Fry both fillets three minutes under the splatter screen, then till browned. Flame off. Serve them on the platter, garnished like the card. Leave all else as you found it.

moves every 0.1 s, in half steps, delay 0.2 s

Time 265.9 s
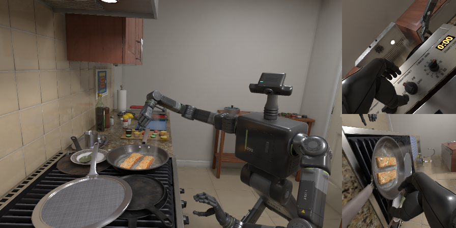C512 R460584541445582484528500404029t515516624i515577626m506544575r490540566l478539560e537570608 L538650467400500498501598480054t515488624i521418626m504419625r487418622l472416609e627634409

hold
hold
hold
hold
hold
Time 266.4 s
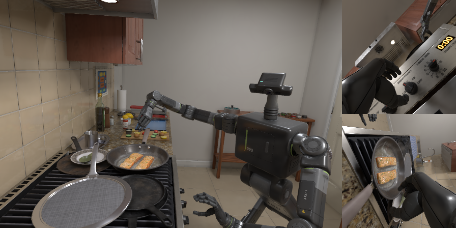C512 R460584541445582484528500404029t515516624i515577626m506544575r490540566l478539560e537570608 L538650467400500498501598480054t515488624i521418626m504419625r487418622l472416609e627634409

hold
hold
hold
hold
hold
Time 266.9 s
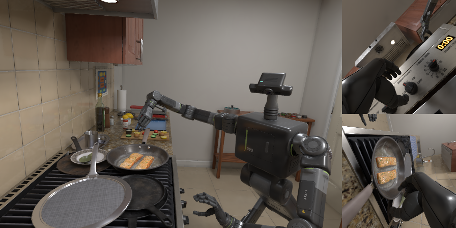C512 R460584541445582484528500404029t515516624i515577626m506544575r490540566l478539560e537570608 L538650467400500498501598480054t515488624i521418626m504419625r487418622l472416609e627634409

hold
hold
hold
hold
hold
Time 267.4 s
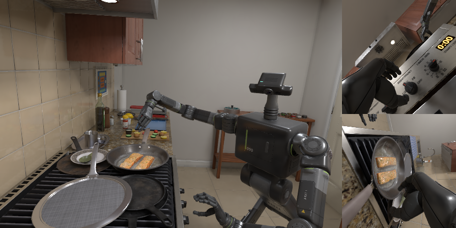C512 R460584541445582484528500404029t515516624i515577626m506544575r490540566l478539560e537570608 L538650467400500498501598480054t515488624i521418626m504419625r487418622l472416609e627634409

hold
hold
hold
hold
hold
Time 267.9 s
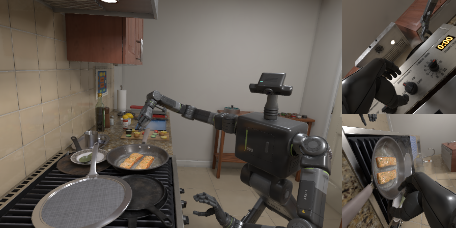C512 R460584541445582484528500404029t515516624i515577626m506544575r490540566l478539560e537570608 L538650467400500498501598480054t515488624i521418626m504419625r487418622l472416609e627634409

hold
hold
hold
hold
hold
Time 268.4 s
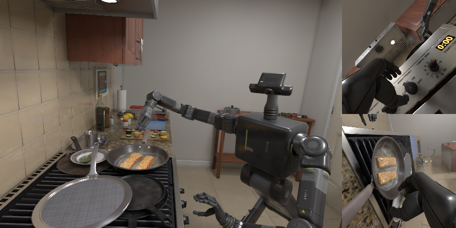C512 R460584541445582484528500404029t515516624i515577626m506544575r490540566l478539560e537570608 L538650467400500498501598480054t515488624i521418626m504419625r487418622l472416609e627634409

hold
hold
hold
hold
hold
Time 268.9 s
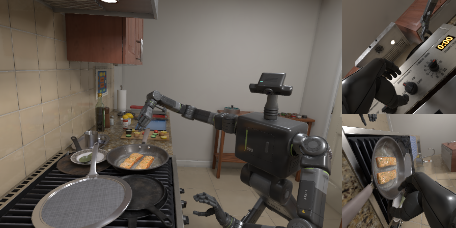C512 R460584541445582484528500404029t515516624i515577626m506544575r490540566l478539560e537570608 L538650467400500498501598480054t515488624i521418626m504419625r487418622l472416609e627634409

hold
hold
hold
hold
hold
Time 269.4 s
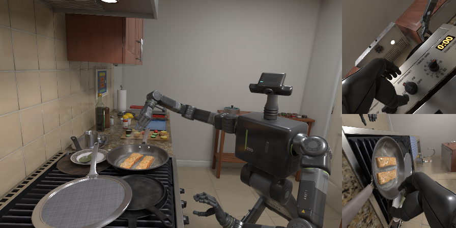C512 R460584541445582484528500404029t515516624i515577626m506544575r490540566l478539560e537570608 L538650467400500498501598480054t515488624i521418626m504419625r487418622l472416609e627634409

hold
hold
hold
hold
hold
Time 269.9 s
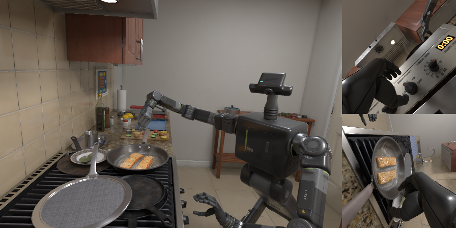C512 R460584541445582484528500404029t515516624i515577626m506544575r490540566l478539560e537570608 L538650467400500498501598480054t515488624i521418626m504419625r487418622l472416609e627634409

hold
hold
hold
hold
hold
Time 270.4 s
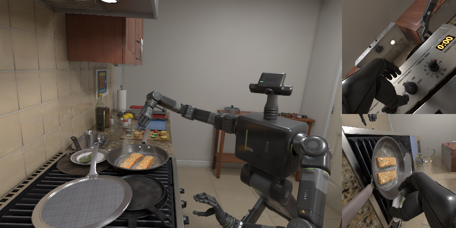C512 R460584541445582484528500404029t515516624i515577626m506544575r490540566l478539560e537570608 L538650467400500498501598480054t515488624i521418626m504419625r487418622l472416609e627634409

hold
hold
hold
hold
hold
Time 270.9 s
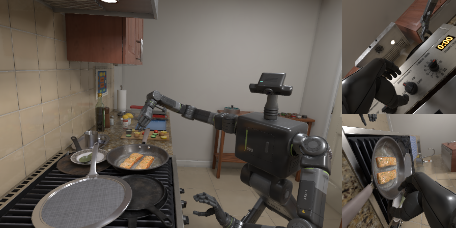C512 R460584541445582484528500404029t515516624i515577626m506544575r490540566l478539560e537570608 L538650467400500498501598480054t515488624i521418626m504419625r487418622l472416609e627634409

hold
hold
hold
hold
hold
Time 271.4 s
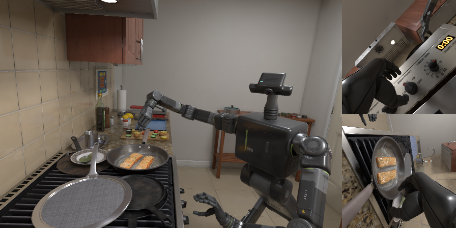C512 R460584541445582484528500404029t515516624i515577626m506544575r490540566l478539560e537570608 L538650467400500498501598480054t515488624i521418626m504419625r487418622l472416609e627634409

hold
hold
hold
hold
hold
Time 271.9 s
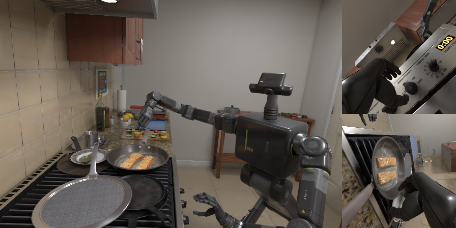C512 R460584541445582484528500404029t515516624i515577626m506544575r490540566l478539560e537570608 L538650467400500498501598480054t515488624i521418626m504419625r487418622l472416609e627634409

hold
hold
hold
hold
hold
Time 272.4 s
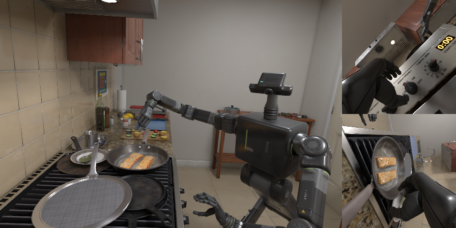C512 R460584541445582484528500404029t515516624i515577626m506544575r490540566l478539560e537570608 L538650467400500498501598480054t515488624i521418626m504419625r487418622l472416609e627634409

hold
hold
hold
hold
hold
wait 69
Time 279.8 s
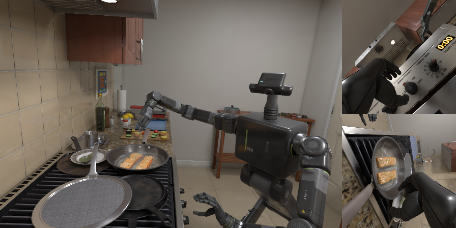C512 R460584541445582484528500404029t515516624i515577626m506544575r490540566l478539560e537570608 L538650467400500498501598480054t515488624i521418626m504419625r487418622l472416609e627634409

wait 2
L477498497
L453498495
L435496496500498502500
R500498500 L437498496
L445498496e459490525
L455498495e464490518
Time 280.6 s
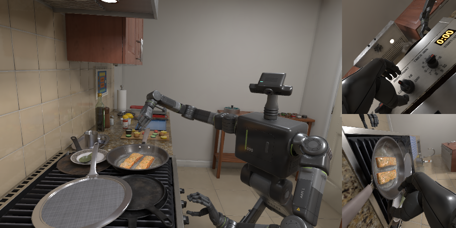C512 R460584541445582484528500404029t515516624i515577626m506544575r490540566l478539560e537570608 L529650466400500497500598480054t515488624i521418626m504419625r487418622l472416609e622633411

L473498498e480494511
hold
hold
hold
hold
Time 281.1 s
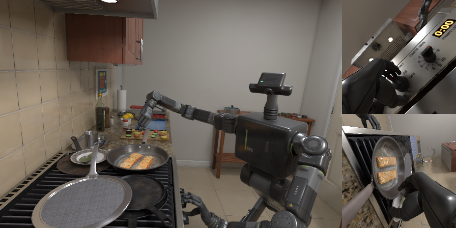C512 R460584541445582484528500404029t515516624i515577626m506544575r490540566l478539560e537570608 L521650466400500497500598480054t515488624i521418626m504419625r487418622l472416609e616632415

L502498498
hold
hold
L502500498
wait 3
Lt500497500i500503500m500503500r500503500l500504500
Lt500492500i500508500m500508500r500508500l500509500
Lt500488500i500512500m500512500r500512500l500513500
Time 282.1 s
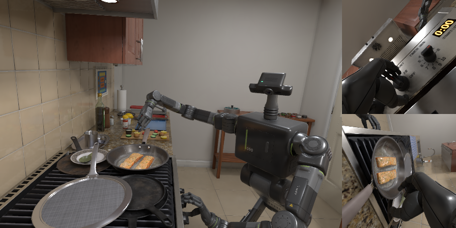C512 R460584541445582484528500404029t515516624i515577626m506544575r490540566l478539560e537570608 L521650466400500497500598480054t515488624i521418626m504419625r487418622l472416609e616632415

Lt500489500i500513500m500512500r500512500l500513500
Lt500490500i500501500m500512500r500512500l501511500
Lt500499500i500503499m500501500r500505500l501504500
Lt501484496i500511497m500504498
L500500498t503468487i499521494m500509495
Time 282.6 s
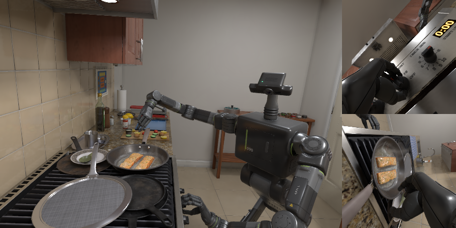C512 R460584541445582484528500404029t515516624i515577626m506544575r490540566l478539560e537570608 L521650466400499497500598480034t515477625i521427626m504430626r487433622l472433609e616632415

Lt505458480i499527491m500514494
hold
Lt505459481i499529491m501516495r500502500l500501500
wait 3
L500498498484500499500
L500498498469500499500
L500498498459500498500
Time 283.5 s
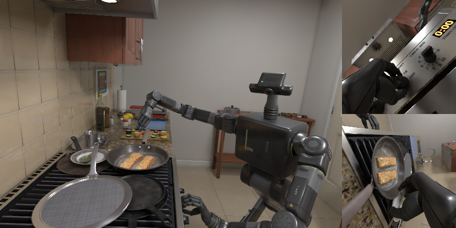C512 R460584541445582484528500404029t515516624i515577626m506544575r490540566l478539560e537570608 L521650466400500497500598480030t515474624i521428626m504430626r487437622l473435609e616632415

L500498500459500498500
L500498500457500499500t501459480i500529490
L500498502457500499500
L500500502457500499500
L500500502457502499500
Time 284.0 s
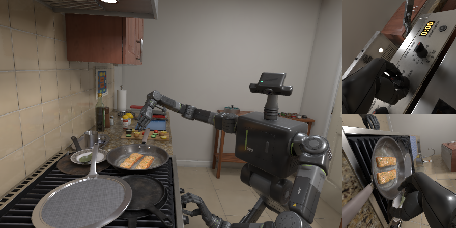C512 R460584541445582484528500404029t515516624i515577626m506544575r490540566l478539560e537570608 L521650465400499497501588452030t518474624i521428626m503431626r487437622l473435609e616627409

L500500502457502497500t501459480
L500500502457500497500
L500500502457500497500
L500500502457500499500
L500500502459500498500
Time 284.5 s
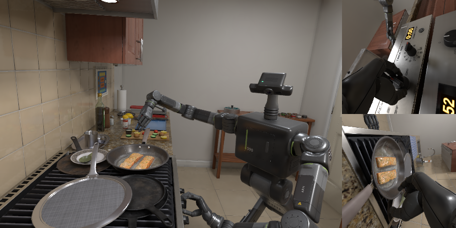C512 R460584541445582484528500404029t515516624i515577626m506544575r490540566l478539560e537570608 L521650465400500498502566425030t516474624i522428626m503430626r487437622l473435609e616621402

L500500502459500498500
L500500502459500496500
L500500502457500497500e497472482
L500500502457500497500
L498500500457500499500
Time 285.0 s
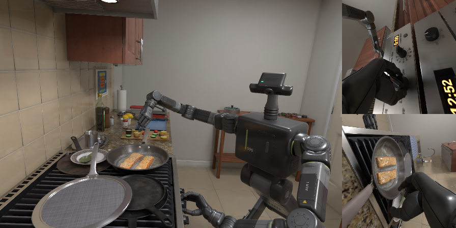C512 R460584541445582484528500404029t515516624i515577626m506544575r490540566l478539560e537570608 L521649466400500498502537407030t515474624i522429626m503430626r487437622l473435609e617616396

L498500500457500499500
L498500500457500499500
L498502500457500497500
L498502500459500498500
L500500500459500498500
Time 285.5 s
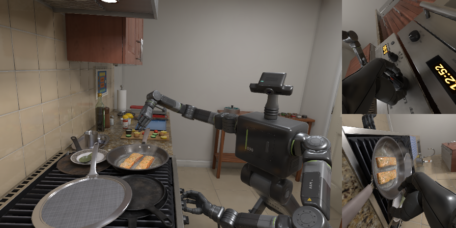C512 R460584541445582484528500404029t515516624i515577626m506544575r490540566l478539560e538570608 L521649466400500498502502400030t514475624i522429626m504430626r487437622l473435609e618611393

L498500502459500498500
L498500502457500499500
L498500502457500499500
L498502502457500499500
L498502502457500497500
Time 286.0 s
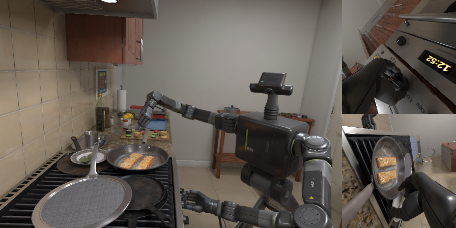C512 R460584541445582484528500404029t515516624i515577626m506544575r490540566l478539560e538570608 L521649466400499498502468405030t514475624i522429626m504431626r487437622l473435609e616606391

L500502500457500497500
L500502500459498498500e430416533
L500502498461498498500
L500504498463498498500e453446534
L499504496475500498500
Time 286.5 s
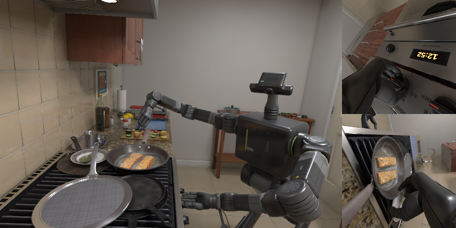C512 R460584541445582484528500404029t515516624i515577626m506544575r490540566l478539560e538570608 L521649466400499498502438422030t517476624i522430625m503432625r487437622l473435609e600587394

hold
hold
Lt496457480i498527491
hold
L500498500500500500500
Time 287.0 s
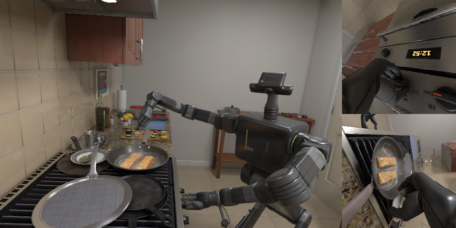C512 R460584541445582484528500404029t515516624i515577626m506544575r490540566l478539560e538570608 L521649466400500499501426432029t520475624i521429626m502433625r487437622l473435609e595580398

L500498500
Lt495458480m503513494
hold
L502498500500500500500
Lt494458480
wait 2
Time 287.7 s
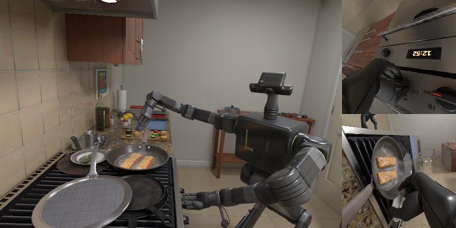C512 R460584541445582484528500404029t515516624i515577626m506544575r490540566l478539560e537570608 L521649466400500499501427431030t520475624i521429626m503432625r487437622l473435609e595580397

L502498500500500500500t493458480
hold
hold
hold
Lt496465486i499522493m501512495
